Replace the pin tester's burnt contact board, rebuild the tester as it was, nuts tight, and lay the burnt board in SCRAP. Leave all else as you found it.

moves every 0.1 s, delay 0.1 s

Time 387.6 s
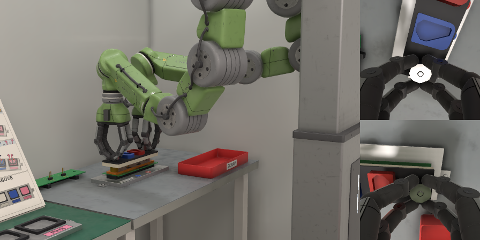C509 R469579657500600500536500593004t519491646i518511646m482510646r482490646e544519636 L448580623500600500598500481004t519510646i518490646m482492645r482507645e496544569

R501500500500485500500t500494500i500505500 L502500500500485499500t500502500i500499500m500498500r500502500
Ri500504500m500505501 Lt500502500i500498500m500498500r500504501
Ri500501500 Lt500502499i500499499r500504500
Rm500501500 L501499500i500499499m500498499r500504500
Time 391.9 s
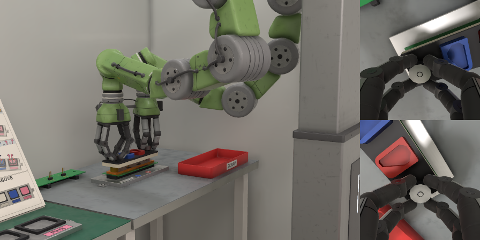C509 R469580657500600500461500592008t518489646i518512646m482512647r482488646e539542637 L448580623500600500584500555006t518511647i518489647m482488647r482512647e499522565

Rt500507497i500489495m500488495r500511495 Lt500496499i500508497m500507498r500494498
Rt500505498i500493497m500492497r500507497 Lt500496499i500507497m500506498r500494498
R501499499500496501500i500494498r500506498 L501499500500496500500
R501498499500475501500 L501499500500475500500i500506498m500505498r500495498
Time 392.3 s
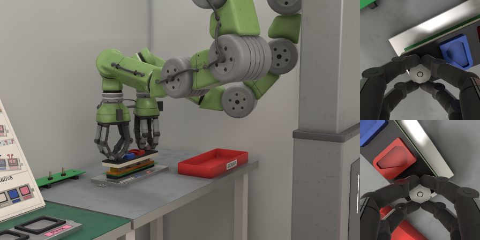C509 R469580657500600501463500593000t519493645i518508645m482507645r482493645e539543637 L448580623500600500585500553000t519508646i518492646m482493645r482507645e500521565

R501498499500453500500t500503499i500493497m500493497r500507497 L501499499500453500500t500498499i500504499m500503499r500497499
R501499499500441499500i500494497r500506497 L501499499500441500500t500499499i500503498r500498499
R501499499500439500500t500504499i500492497m500492497r500507497 L501499499500439500500i500503498
R501499499500438500500t499505498i500491496m500491496r500509496 L501499500500438500500t499499500i500502499m500502500r500499500
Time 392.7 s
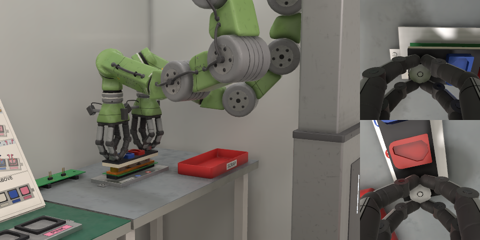C509 R469580657500600501420500560000t519493645i518508645m482507645r482493645e540542637 L448580623500600500544500590000t519508646i518493646m482492645r482507646e499523566

R501498499500438500500t499506498i500490496m500490496r500510496 L501499500500438501500t499498500i500503499m500503499r500497499
R501499499500438500500t499504499i500492497m500492497r500508497 L501499499500438500500t500497499i500505498m500505498r500495498
R501499499500438500500t500503499i500494498m500494498r500506498 L501499499500438500500i500504499m500504499r500497499
R501499499500438500500t500501500i500496499m500496499r500504499 L501499499500438500500t500498499i500503499m500503499r500498499
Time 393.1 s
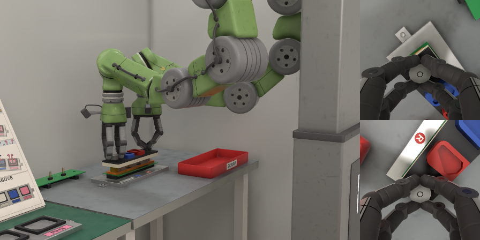C509 R469580657500600500403500475000t519494645i518507645m482507645r482493645e540539637 L448580623500600500459500591000t519508646i518492646m482492646r482507646e499528566

R501499499500438500500i500497499m500498499r500503499 L501499499500438500500t499499500i500501500m500502500r500499500
R501499499500438500500t499500500i500498499m500499499r500502499 L501499499500438500500t499500500m500501500r500499500
R501499499500439500500t499499500i500498500 L501499499500439500500
R501499499500438500500i500499500m500500499r500501500 L501500500500438500500i500500499m500500499r500500499
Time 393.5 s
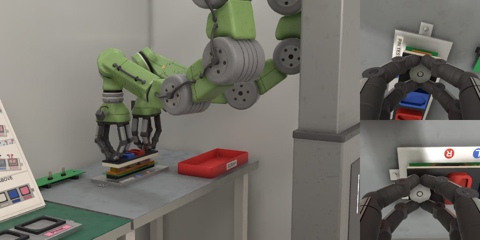C509 R469579657500600500458500409000t519493646i518508646m482507646r482492646e541536637 L448580623500600501403500525000t519509646i518492646m482492646r482508646e499531566

R501499499501438500500m500501500 L501500499500438499500
R501499499501438500500r500501500 L501499499500438499500
R501499499500438500500t500499500i500500499r500501500 L500499499500438500500
R501499499500438500500 L501499499500438500500t500498499i500502499m500503499r500498499
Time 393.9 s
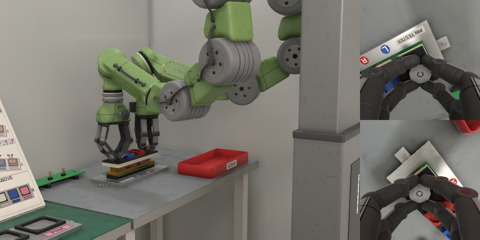C509 R469579657500600500544500410000t519492646i518508646m482508645r482491646e542533636 L448580623500600500419500441001t518509646i518492646m482492645r482508645e498535567

R501499499500438500500i500501500 L501499499500438500500t500497499i500505499m500505499r500495499
R501499499500438500500r500501500 L501499499500438500500t500495498i500507498m500507498r500494498
R501499499500438500500t499501500i500498500m500499500r500503499 L501499499500438500500r500494498
R501500499500438500500i500497499m500498500 L501499499500438499500t500497499i500504498m500504498r500496498
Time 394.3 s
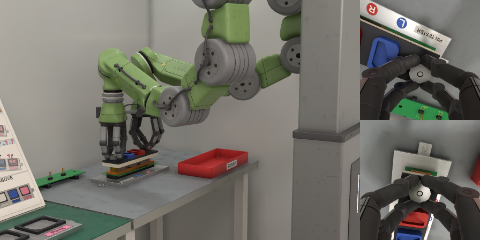C509 R469579657500600500597500477001t519492646i518509646m482508645r482491646e542530636 L448580623500600500494500400000t519508646i518493646m482492646r482507645e498538568

R501500499500439500500 L501499499500439499500t500499499i500502499m500503499r500498499
R501499499500439500500i500498499m500499500r500502499 L501499499500439500500m500502499
R501499499500438500500r500501499 L501499499500438500500t499500500i500501500m500501500r500499500
R501500499500438500500t500498500i500501500m500502500r500499500 L501499499500438500500t500501500i500499500m500499500r500501500
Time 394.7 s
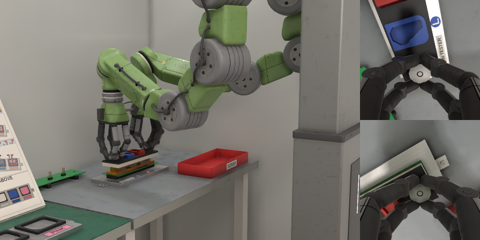C509 R469579657500600500580499560001t519492646i518509646m482508646r482492646e543526636 L448580623500600500574500432000t519508646i518492646m482492646r482507645e497541568

R501500499500442500500t500494500i500504500m500505500r500495500 L501499499500442500500t500505501i500495501m500495501r500506501
R501499499499463500500t500492501i500507501m500508501r500493501 L501499499500463500500t500507501i500492501m500493501r500508501
R501499499500485500500m500508501 L501500499500485500500t500506501m500493501r500508501
Ri500505500m500507501r500496500 Li500494500r500506500
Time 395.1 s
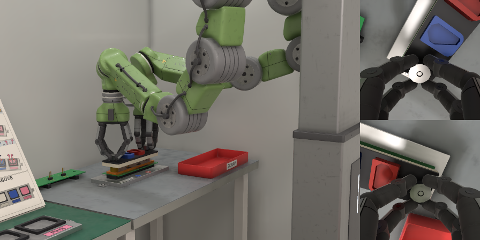C509 R469579657500600500516500599010t519487646i518513646m482511646r482488646e543523636 L448579623500600500600500501008t519513647i518489646m482488647r482512646e496543569

Ri500502500m500503500 Li500496500m500498500r500502500
R500499500500505501500m500501500 L501499500500505501500i500499500
R501499500500525501500m500499500 L501499500500525501500
R501500500500547500500 L501499500500547500500i500501500
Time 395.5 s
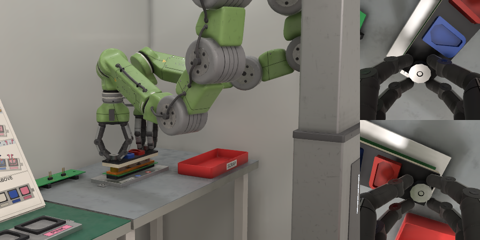C509 R469579657500600501516500599016t519484647i518517646m482517646r482484646e543523636 L448580623500600500600500502017t519516647i518483647m482484647r482516646e496543569

R501499500500559500500i500499500 L501499499500559500500
R500499500500561500500 L501499499500562500500
R501499499500562500500 L501499499500562500500
R501499499500562500500 L500499499500562500500
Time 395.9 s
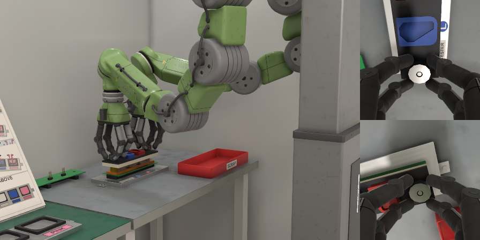C509 R469579657500600500579500561016t519484647i518516647m482516647r482484646e543526636 L448579623500600500574500432016t519516647i518484647m482484647r482516646e497542568

R501500499500562500500 L501500499500562500500
R500500500500561500500 L501499500500561500500
R501500499500562500500 L501499500500561500500
R501499499500562500500 L501499500500562500500
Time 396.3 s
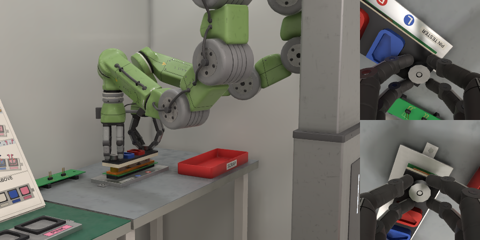C509 R469579657500600500597500477016t519484647i518516646m482516647r482484646e542530636 L448579623500600500494500400016t519516647i518484647m482484647r482516646e497539568

R501499499500561500500 L501500499500562500500
R500499500500561500500 L501500499500562500500
R501500500500562500500 L500499500500561500500
R501500500500562500500 L500499500500562501500
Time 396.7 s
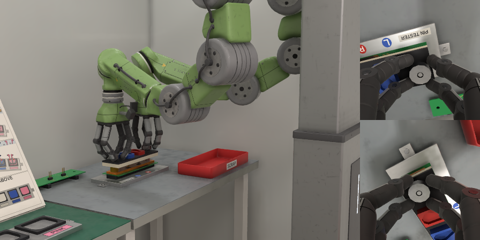C509 R469579657500600500544500410016t519484647i518516646m482516647r482484646e542534636 L448580623500600500419500441016t519516647i518484647m482484647r482516646e498536567

R501500499500562500500 L501499500500562501500
R500499499500562500500 L501500499500562500500
R501499499500562500500 L501499499500562500500
R501499500500562500500 L501499499500561500500e501489498
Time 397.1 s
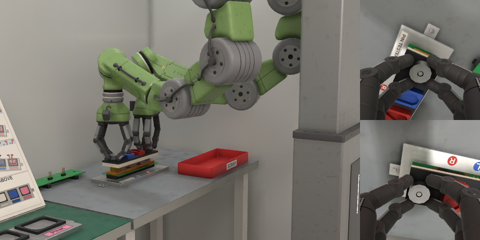C509 R469579657500600500458500409016t519484647i518516646m482516647r482484646e541538637 L448580623500600500403500526016t519516647i518484647m482484647r482516646e498533567

R501499500500561500500 L501499500501561500500
R501499500500561500500 L501499499500562500500
R500499499500562500500 L500499499500562501500
R500500499500562500500 L501499500500561500500
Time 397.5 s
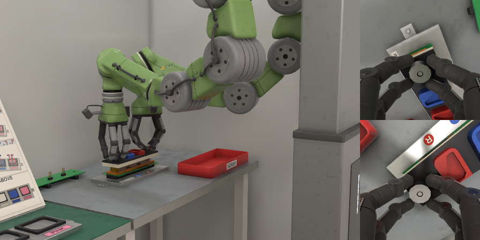C509 R469579657500600500403500475016t519484647i518516646m482516647r482484646e540540637 L448579623500600500459500591016t519516647i518484647m482484647r482516646e499529566

R501500500500562500500e499501501 L501499500500562500500e499496501
R501499500500562500500t500503500i500497500m500497500r500502500 L501500499500562500500t500496500i500503500m500504500r500498500
R501499500500561501500t500505500i500495500m500495500r500504500 L501500499501562500500t500494500i500505500m500506500r500495500e501488498
R501499499500557501500t500505500i500495500m500495500r500504500 L501500499501557500500i500505500
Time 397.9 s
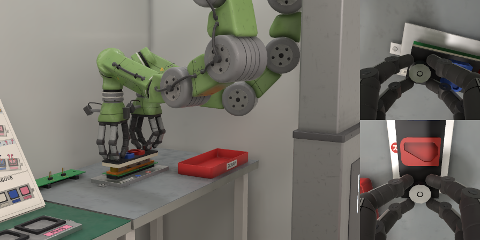C509 R469579657500600500420500560014t519485647i518515647m482516647r482484646e539541637 L448579623500600500545500589015t519515647i518484647m482484647r482516646e499526566

R501499499500537500500m500496500r500505500 L501499500500537500500t500499500i500502500m500501500r500498500
R501499499500515500500t500504498i500495498m500495498r500504498 L501499500500515500500t500495498i500507497m500507497r500495498
Rt500507497i500490496m500489496r500509496 Lt499492496i500511495m500511495r500490496
Rt499500500i500500501m500498499r500501500 Lt499494497i500509496m500510496r500492497
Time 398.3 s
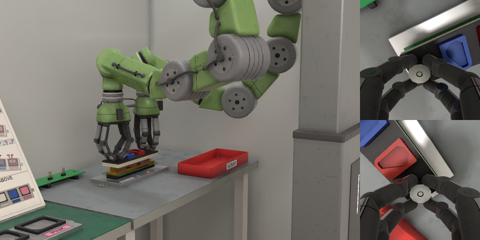C509 R469579657500600500463500593004t519490646i518510646m482511647r482489646e539543637 L448580623500600500585500553005t519510647i518489646m482489647r482511646e499523566

R501499499500496500500m500500501r500500502 L501498499500495500500t500496498i500507497r500494498
R501499499500475500500t500497502 L501498499500475500500
R501499499500453500500t500498501 L501498499500453500500
R501499499500441500500t500498501i500501500 L501498499500441500500t499496498i500507497m500507497r500494497
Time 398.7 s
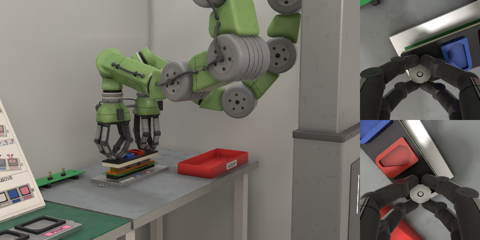C509 R469579657500600500451500587003t518491646i518510647m482510647r482490647e539543637 L448580623500600500577500564000t519507645i518492645m482493645r482507645e499523566

R501499499500438500500 L501499499500439500500t499495498i500508497m500508497
R500499499500438500500 L501498500500438500500
R500499499500438500500i500500499m500501500 L501498499500438500500i500507497
R500499499500438500500i500499499 L501499499500438500500t500496498i500506497m500507497r500495498
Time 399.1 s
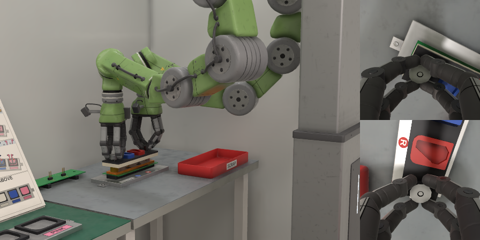C509 R469579657500600500402500519006t518489647i518511647m482509647r482490647e540541637 L448580623500600500502500600000t519507645i518493645m482493645r482507645e499527566

R501499499500438500500t500501499r500501499 L501499500500438500500t500497499i500504498m500505498r500496499
R501499499500438500500m500502500 L501498500499438500500t500498499i500503499m500504498r500498499
R501499499500438500500 L501498499499438500500t499499500i500502499m500503499
R501499499500438500500 L501499499500438500500t499499500i500501500m500502500r500499500
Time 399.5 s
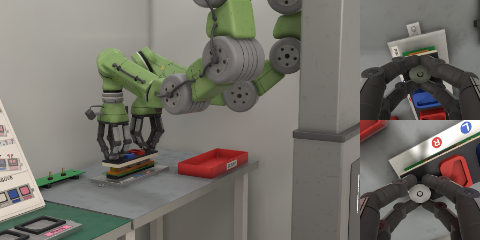C509 R469579657500600500423500436006t518489647i518511646m482510646r482490647e540538637 L448580623500600500424500565000t519507645i518493645m482493645r482508645e499531566

R501499499500438500500t500501499 L501499499500438500500t499500500m500501500
R501499499500438500500t500502500m500501501 L501499499500438500500i500501500r500500501
R501499499500438500500 L501499499500438500500i500499500m500500499
R501499499500438500500i500499500 L501499499500438500500t499500500r500501500
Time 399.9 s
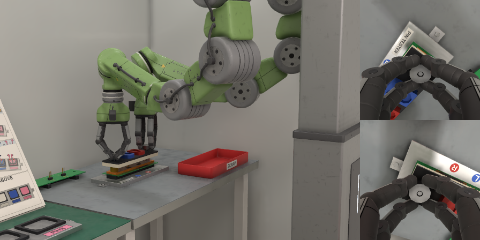C509 R469579657500600500501500400005t519489646i518511646m482510646r482490647e541535636 L448579623500600500402500482000t519508646i518493646m482493646r482508646e498535567

R501499499500438500500 L501499499500438500500
R501499499500438500500t499501499 L501499499500438500500m500500501
R501499499500438500500i500499500 L501499499500438500500
R501499499500438500500 L501499499500438499500t500499500i500501500m500502500
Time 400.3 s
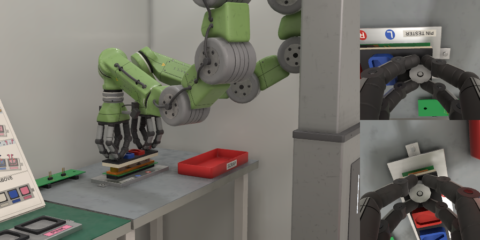C509 R469579657500600500578500438004t519490647i518511647m482511647r482490647e542532636 L448579623500600500452500412001t518509646i518492645m482492646r482508646e498538567

R501499499500438501500m500499499r500502499 L501499499500439499500m500502499
R501499499500438501500i500499500 L501499499500439500500i500500501m500501499
R501499499500439500500e501484500 L501500499500438500500
R501499499500438500500m500498500 L501500499500438500500t500500499
